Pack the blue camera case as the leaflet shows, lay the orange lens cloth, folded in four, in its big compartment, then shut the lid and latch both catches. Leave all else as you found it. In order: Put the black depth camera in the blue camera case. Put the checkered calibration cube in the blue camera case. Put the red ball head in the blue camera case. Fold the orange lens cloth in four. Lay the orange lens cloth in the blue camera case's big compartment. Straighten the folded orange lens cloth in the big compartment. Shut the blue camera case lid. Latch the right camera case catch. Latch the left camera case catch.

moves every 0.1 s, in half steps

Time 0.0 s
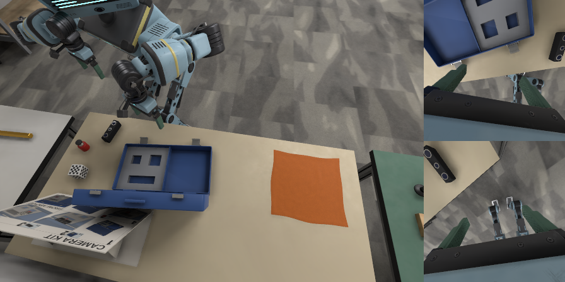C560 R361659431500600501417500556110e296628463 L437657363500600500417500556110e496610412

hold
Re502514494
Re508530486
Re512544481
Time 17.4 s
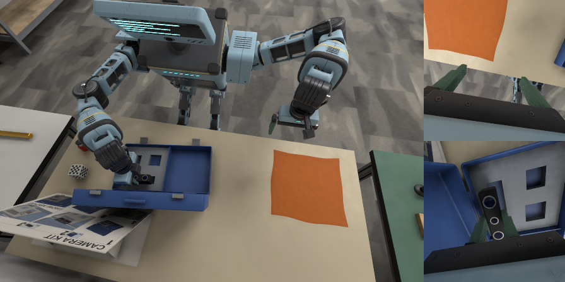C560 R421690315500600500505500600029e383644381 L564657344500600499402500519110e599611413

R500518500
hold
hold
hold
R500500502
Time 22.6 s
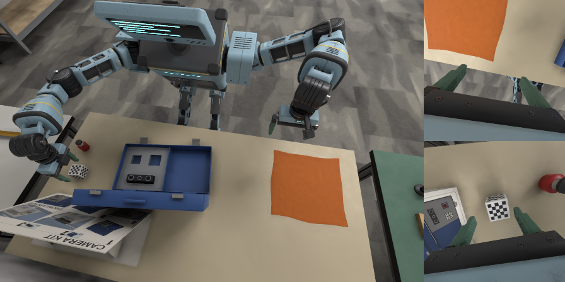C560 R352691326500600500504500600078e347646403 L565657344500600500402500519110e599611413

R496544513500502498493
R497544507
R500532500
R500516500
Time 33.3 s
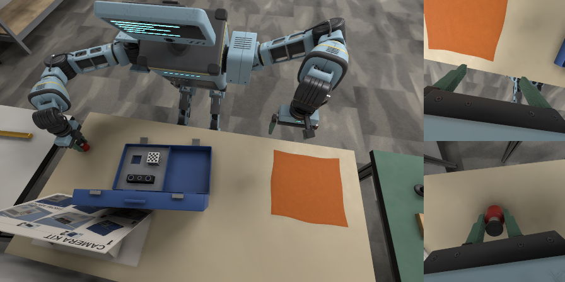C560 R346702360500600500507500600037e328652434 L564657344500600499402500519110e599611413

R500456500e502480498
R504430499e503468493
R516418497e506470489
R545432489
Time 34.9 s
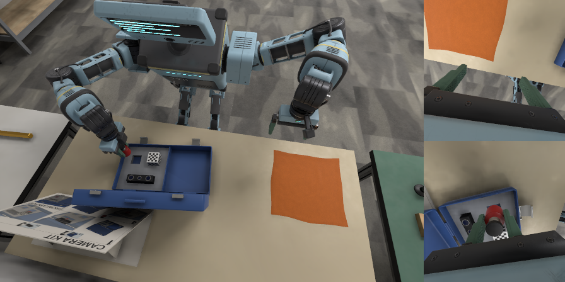C560 R408684342499600500506500600037e355640396 L565657344500600499402500519110e599611413

R523552494
R504548499
R500534500
R500518500
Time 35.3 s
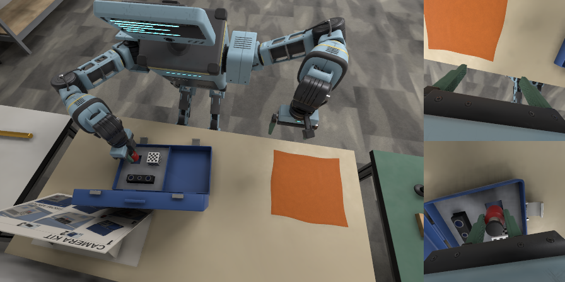C560 R411693341499600500506500600037e356645394 L564657344500600499402500519110e599611413

R500506500
hold
R498500500500500498500
hold
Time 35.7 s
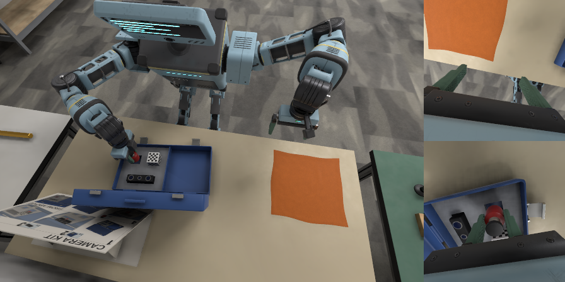C560 R411694341500600500506500600037e356645395 L564657344500600499402500519110e599611413

hold
hold
R502502500
R502506500
R502508500
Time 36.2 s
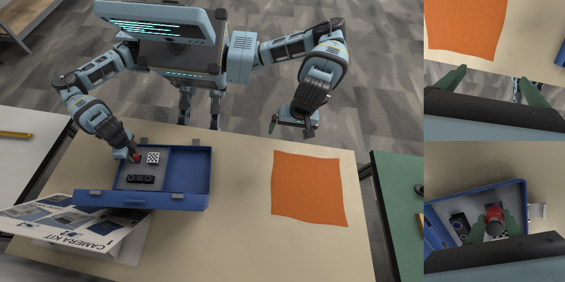C560 R411695341500600500506500600037e356646395 L564657344500600499402500519110e599611413

R500510500
R500512502
R500512502
R500510500
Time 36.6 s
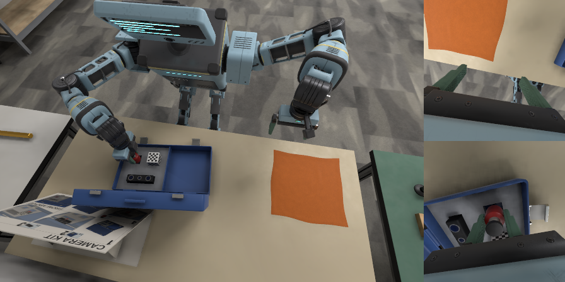C560 R411698341500600500506500600037e356647395 L564657344500600499402500519110e599611413

R500510498
R500510500
R502510500
R500510500
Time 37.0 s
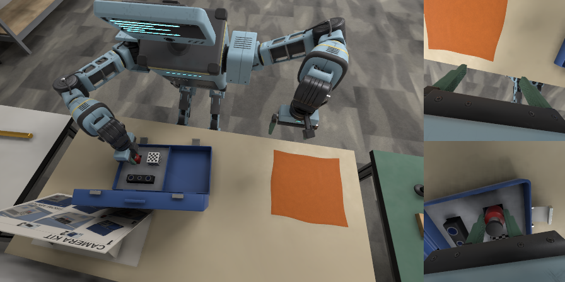C560 R411700341500600500506500600037e356648394 L564657344500600499402500519110e599611413

R500508500
hold
hold
R500498500500500500514
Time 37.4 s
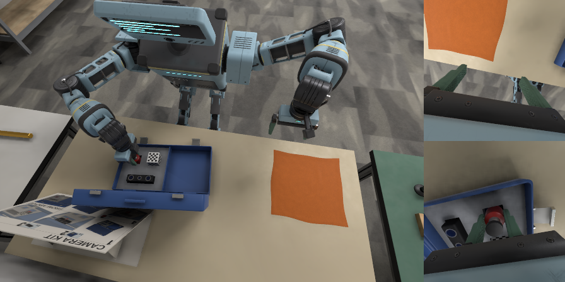C560 R411701341500600500506500600037e356649394 L564657344500600499402500519110e599611413

R500500500
hold
hold
hold
hold
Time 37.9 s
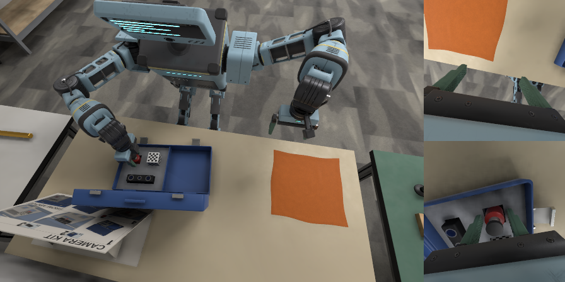C560 R411701341500600500506500600051e356649394 L564657344500600499402500519110e599611413

R500484500 L480504500500500500490
R502466500 L457508500500500500471
R506448501 L433512501
R517440503500502500492 L416516500500500500474
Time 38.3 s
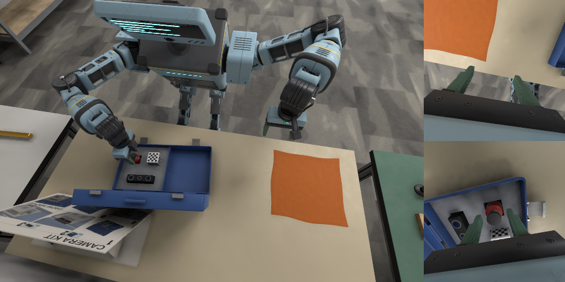C560 R412693341500600500506500600051e356646394 L554659344500600500402500519074e596607410

R544448506500508500500e528464485 L408518499
R571466509500512500487 L406518500500500500475
R585478510500514502500 L406518498
R585484510500514500496 L408518499498500502484
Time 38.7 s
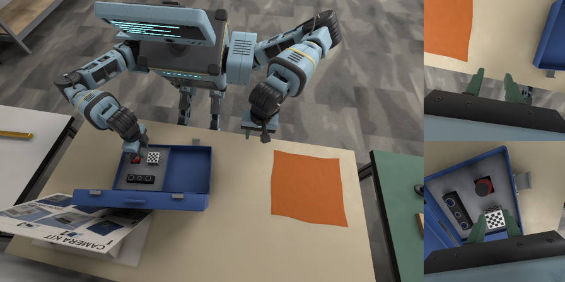C560 R425686343500600500514500599036e365640389 L536663344501600500402501519042e585600402

R569488509500510500500 L425516500e465486464
R548492507500508500500 L445510500e480498469
R527496503 L471504499e490504481
hold
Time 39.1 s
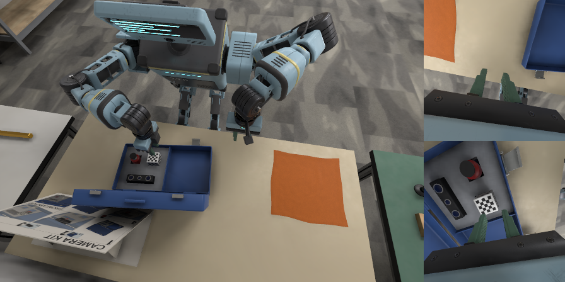C560 R436684344499600500520500598032e373638386 L524665344500600499402500519032e579598396

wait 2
L500500500
hold
B500501500
B500504500
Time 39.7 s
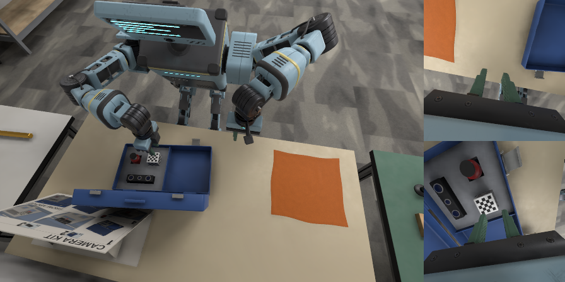C560 R436684344500600500520500598032e373638386 L524665344500600499402500519032e580598396

B500507500
B501509500
B501512500
B501515501
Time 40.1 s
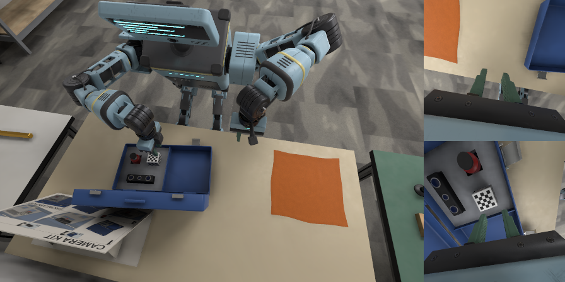C560 R439684343500600500520500598032e376638385 L527665344500600499402500519032e583598395

B501517501
B501519501
B501522500
B501524500
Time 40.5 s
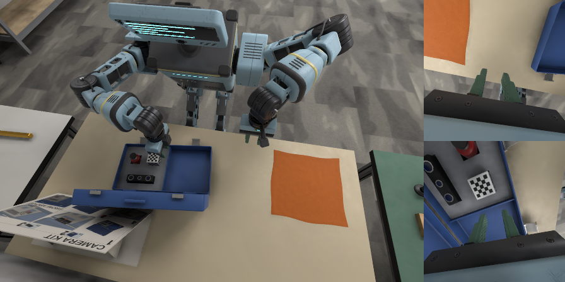C560 R448684341500600500519500598032e385638382 L536665341500600499402500519032e592598394

B501526501
B501528501
B501530501
B502532501
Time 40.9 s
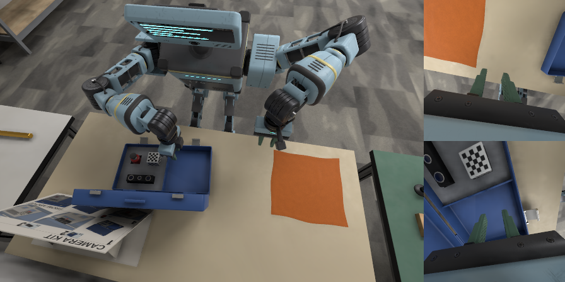C560 R460684338500600500519500598032e397638380 L548665339500600499402500519032e604598391

B502533501
B502535501
B501536501
B502537501
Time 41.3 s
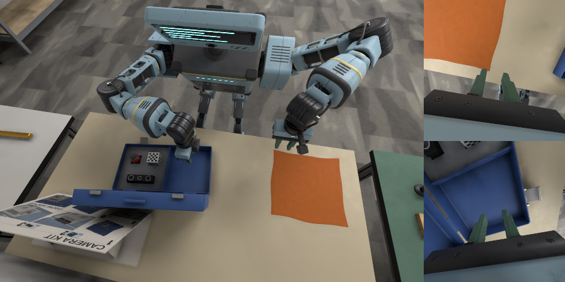C560 R475684334500600500519500598032e411638376 L563665335500600499402500518032e618598388

B502538501
B502539501
B502540501
L500500500 B502540501
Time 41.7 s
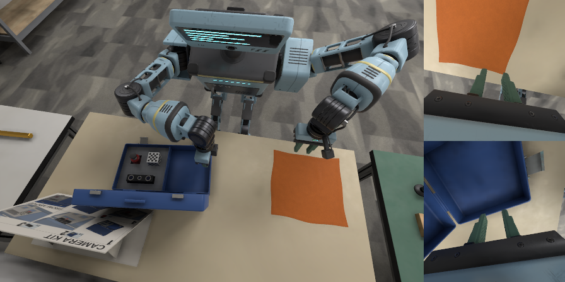C560 R492684330500600500519500598032e428638371 L580665332500600499402500518032e635598384

B502540501
B502540501
B502540501
B502540501
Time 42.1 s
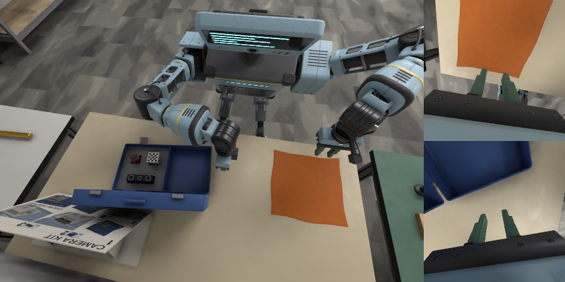C560 R509684326500600500518500598032e445638367 L597665328500600499402500518032e652598381

B501539502
B501538502
B502537501
B502537501
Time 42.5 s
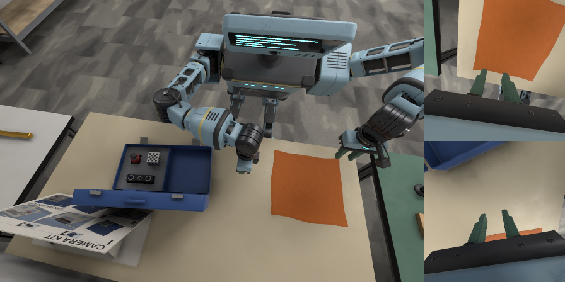C560 R526684323500600500518500598032e462638363 L614665324500600499402500517032e669598377

B502535501
B502534501
B502532501
B501531501
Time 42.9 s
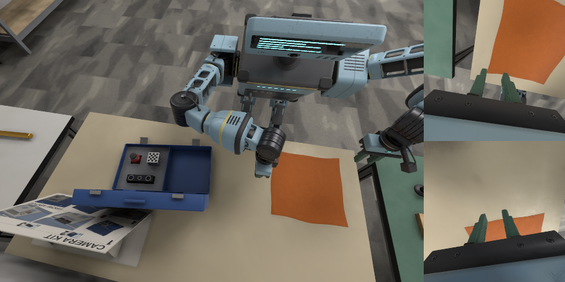C560 R541684319500600500517500598032e477638359 L629665321500600499401500517032e683598374

B501529501
B501527500
B501524500
B501522501
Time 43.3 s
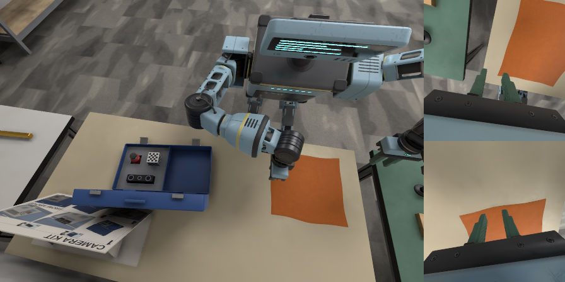C560 R552684317500600500517500598032e488638357 L639665319500600499401500517032e695598372

B501520501
B501518500
B501515500
B501513501
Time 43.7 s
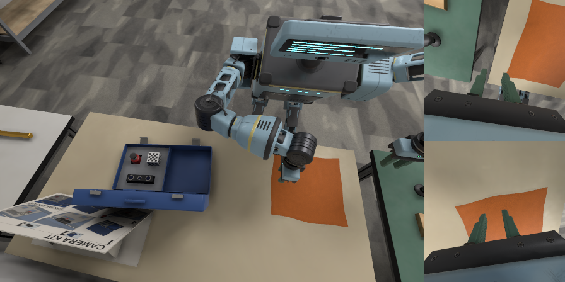C560 R561684315500600500517500599032e496638355 L649665317500600499401500517032e703598371

B501510501
B500507500
B500505500
hold
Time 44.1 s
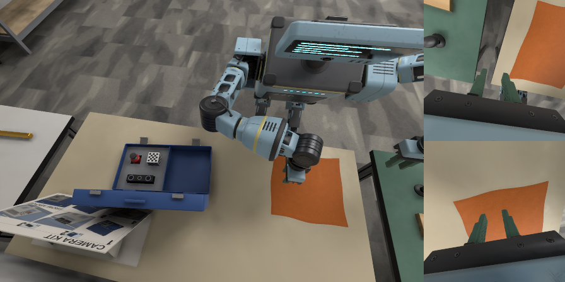C560 R564684314500600500517500599032e500638354 L652665316500600499401500517032e706598370

hold
hold
hold
hold
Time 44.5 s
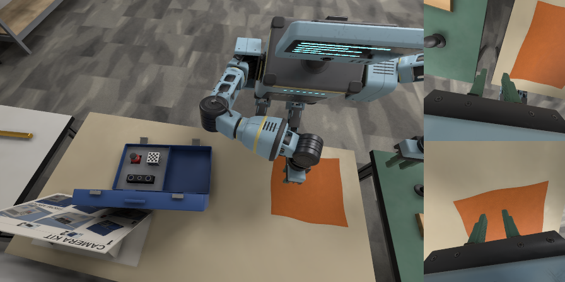C560 R564684314500600500517500599032e500638354 L652665316500600499401500517032e706598370

hold
hold
L504500499
L510498500
L516496499498498500500
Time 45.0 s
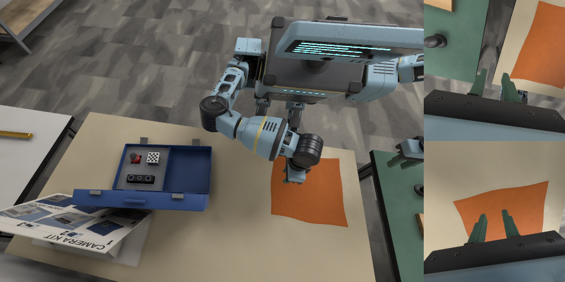C560 R564684314500600500517500599032e500638354 L654665316500600499401500516032e707599370

L522494498496498503500
L528494499496498503500e518504521
L535492500496498503500e518502525
L541492501496498503500e525508528
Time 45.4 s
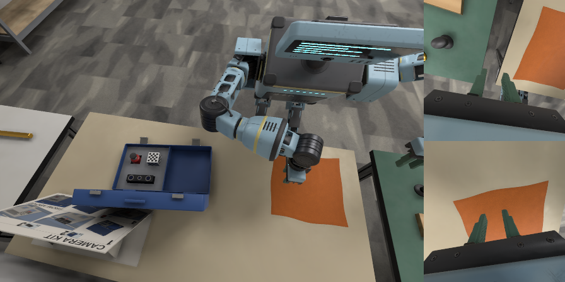C560 R564684314500600500517500599032e500638354 L660663316498600496401498515032e711600375

L545494503496498503500e529514530
L549494504497498505500e532518533
L552496506497498505500e536524535
L552500508495498505500e538530536
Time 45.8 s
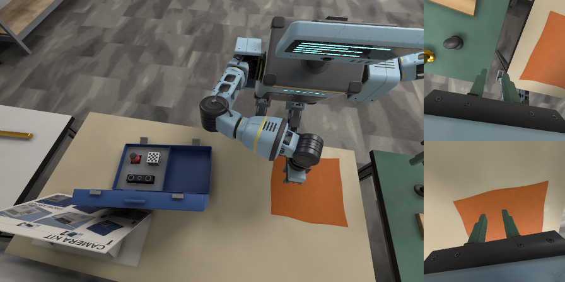C560 R564684314500600500517500599032e500638354 L671662317494600493401495513032e719604382

L552504510495500507500e538534536
L550508510497502509500e538538536
L547512513498502511500e536544535
L541518514498504511500e536550533
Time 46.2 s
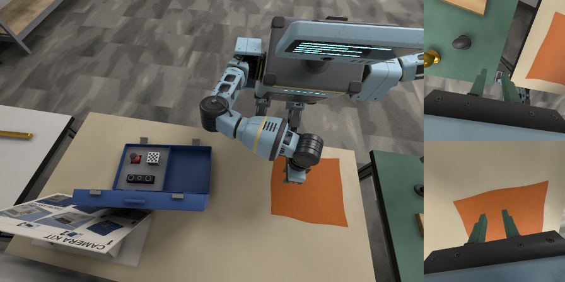C560 R564684314500600500517500599032e500638354 L681664319487599491402488515032e727613390

L534524513496508511500e535558527
L526528510496510511500
L516532510498514512500
L507536507498516512500
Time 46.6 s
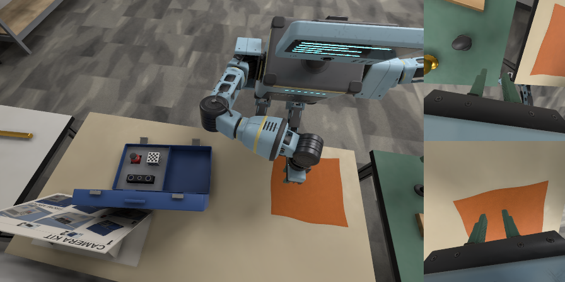C560 R564684314500600500517500599032e500638354 L686671322476597490405479524032e734626394

L497538505496520513500e520574501
L484536501496524513500e514574488
L473536498496526511500e509574478
L463536496496530511500e503570469
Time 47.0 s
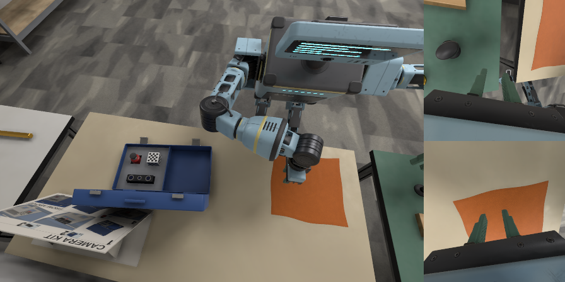C560 R564684314500600500517500599032e500638354 L682679322466594492413472542032e738642392

L452532492493534509500
L445528489493534509500
L439524486493536507500e485560446
L436520482491538506500e481536446
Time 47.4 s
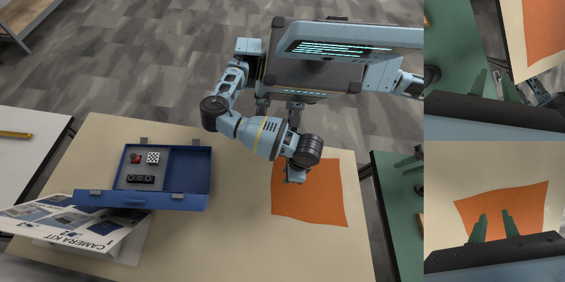C560 R564684314500600500517500599032e500638354 L671684319459591497429470564032e736657382

L430516481488540504500e474530437
L428516481492540503500e469526432
L430512479492538501500e464516431
L430508479491538497500e460508430
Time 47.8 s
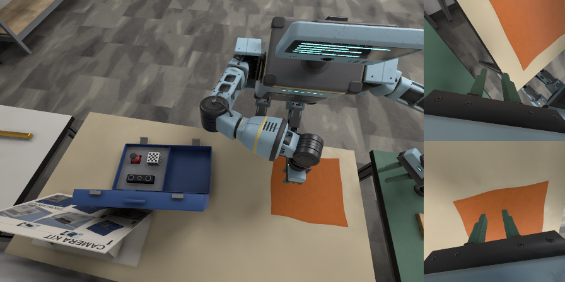C560 R564684314500600500517500599032e500638354 L655687315458591504452474584032e729662368

L434506478491538495500e454500429
L436504480493536493500e455490434
L440502481492534491500e454482439
L444500481490534489500e454476445
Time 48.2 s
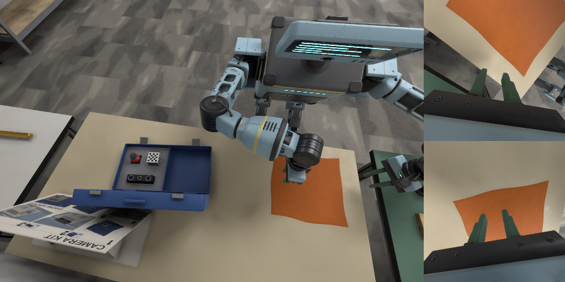C560 R564684314500600500517500599032e500638354 L641688310465593509475482595032e719661354

L450498482490532487500e453474449
L455498485491530485500e454468453
L461496486491528485500e455462459
L467494485490524485500e456462465
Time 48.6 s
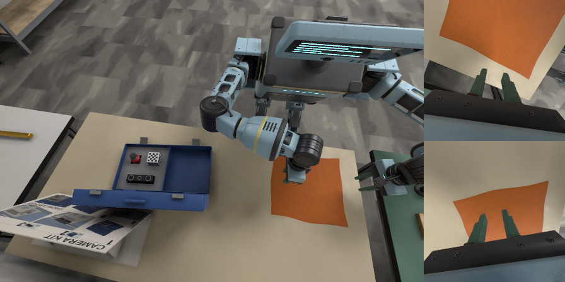C560 R564684314500600500517500599032e500638354 L632687307478597509496490599032e709654343

L471492486489522484500e459462470
L478494487491520483500e464464476
L482492487491518485500e468466481
L486492488492514487500e471470484
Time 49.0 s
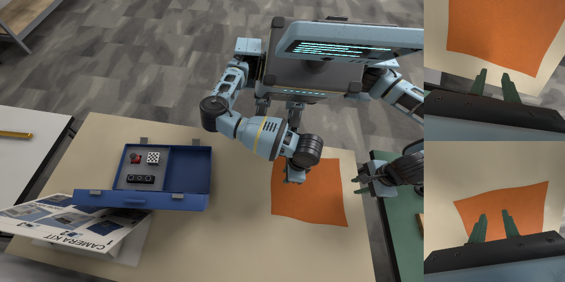C560 R564684314500600500517500599032e500638354 L627686304491599505509496600032e700646338

Re500500498 L488492490494512487500e474470488
L490494491494510489500e478472489
L493494493495508493500e481478493
L497496494497506494500e487484496
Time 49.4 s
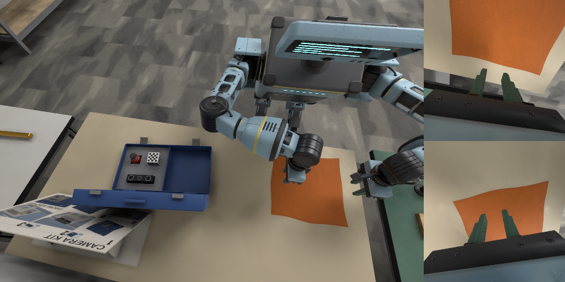C560 R564684314500600500517500599032e500638354 L625684303498600501516499599032e695640336

L499496496497504494500
L500498498
hold
hold
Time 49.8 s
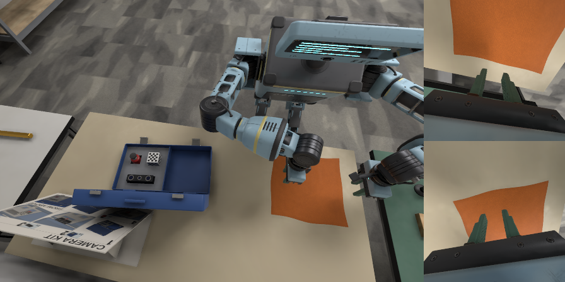C560 R564684314500600500517500599032e500638354 L625684302500600500517500599032e694639335

R496514503 L497514505
R495530507 L493530509
R492548511 L492550513
R488560512 L493560517
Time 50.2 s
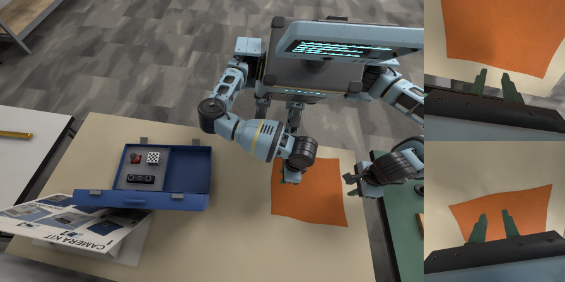C560 R563692316500600500517500599032e498641354 L624692304500600500517500599032e694642335

R488568514 L491566520
R488564514 L491564518e504524499
R490552512 L492554515e500520498
R493538509 L494538511e502514500
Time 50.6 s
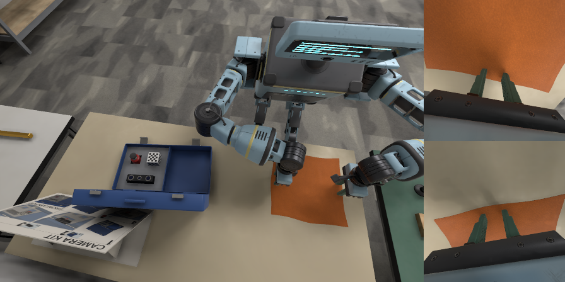C560 R561705318499600500517500599032e494648355 L622704308500600500517500599032e695647334

R495520507 L497520507
R498504502500500498500
hold
L500504500
hold
R502502498
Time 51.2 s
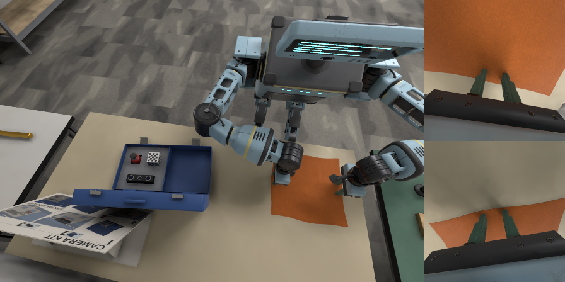C560 R560706319500600500517500599032e493650356 L622705308500600499517500599032e695648334

R500506498
R500508500
R500508500 L500506500
hold
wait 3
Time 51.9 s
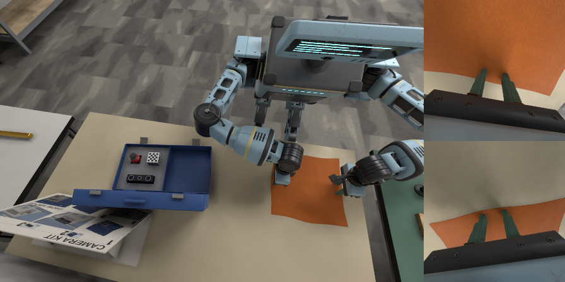C560 R560706319500600500517500599032e493650356 L622705308500600499517501599032e695648334

hold
L500504500
R500506500
L500506500
hold
hold
hold
R500508500
hold
L500504500
R500506500
L500506500
hold
hold
hold
R500508500
L500504500
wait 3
R500506500500500500495 L500506500500502502495
R500506498
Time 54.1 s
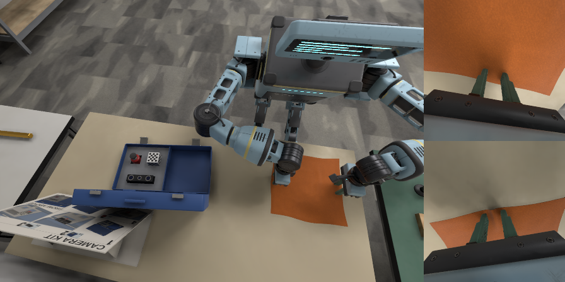C560 R560706319500600500517500599027e493650356 L622705308499600499518501598027e695648334

R499508496500500500494 L500506498502500500493
L499506496
R499508496500500500495 L499506496502500500495
hold
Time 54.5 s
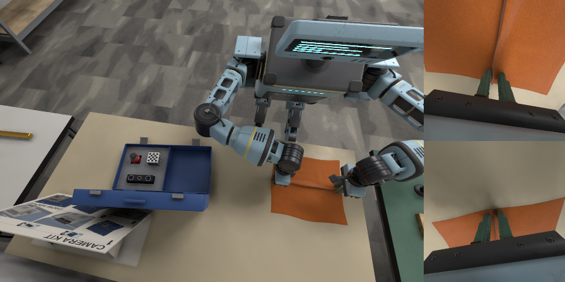C560 R560706318500600500517500599016e493650356 L622705308500600500517500598016e694648334

R497506496500500500494 L501506496500500500494
R497508496
R499508496500500500497 L499506496500500500497
R499508496 L499506496
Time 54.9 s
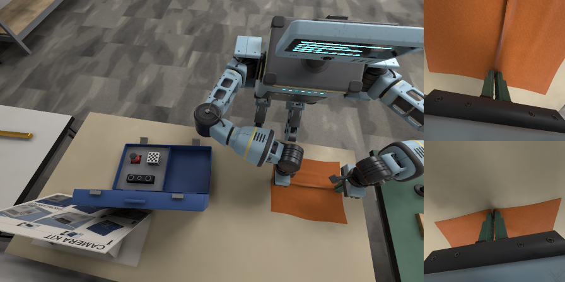C560 R560706318500600500517500599005e493650355 L622705307500600499517501598005e694648334

R499506496500500500495 L499506496502500500495
R499508496 L501506496
R499508496 L501506496
R497508496 L501506496
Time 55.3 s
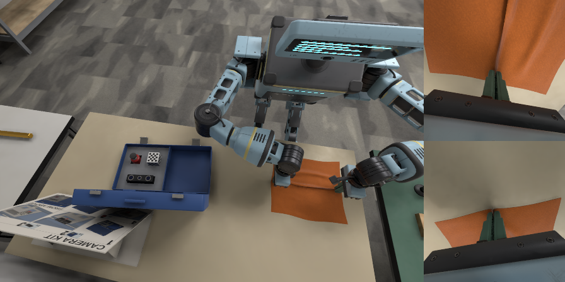C560 R560706317500600500517500599002e494650355 L622705307500600500517500598002e694648334

R497508496 L499506496
hold
hold
R499490492 L501488492
R498468486 L500468488
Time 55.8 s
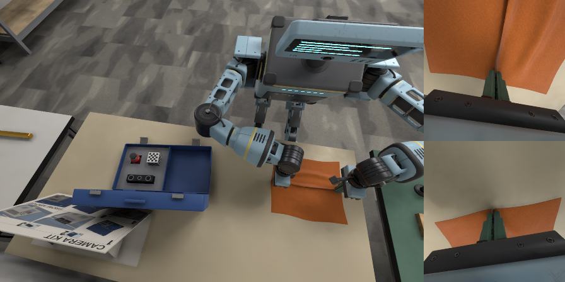C560 R560706317500600500517500599002e494650355 L622705306500600500517500598002e694648334

R497442482 L497440482
R496424478500500502500 L496422478
R495418470 L497418470
R494420462 L496422460
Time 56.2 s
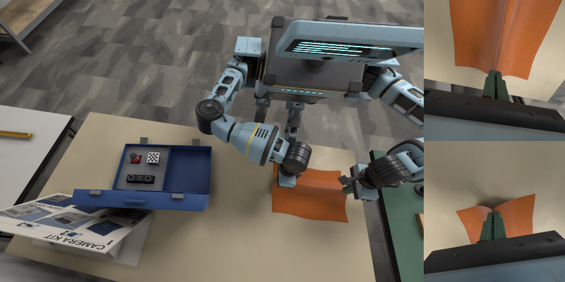C560 R559691312500600500517500599002e496643355 L621690301500600500517500598002e691642333

R492426451 L492424449e464460492
R491430445 L491428443e456460489
R493440455 L493440455e465468494
R496454476 L496456478
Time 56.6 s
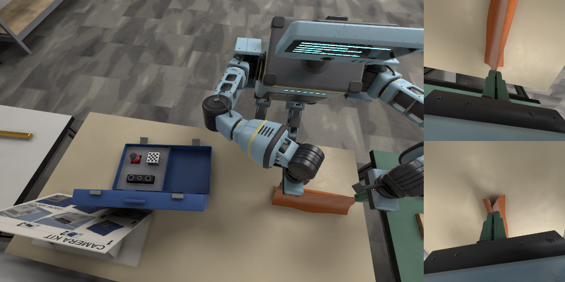C560 R557676301500600501517499599002e503636353 L619674291500600501517499598002e683635331

R503486518 L505488517
R509518555 L509518555
R510536573 L512536573
R510540573e462512514 L512538573500498500500
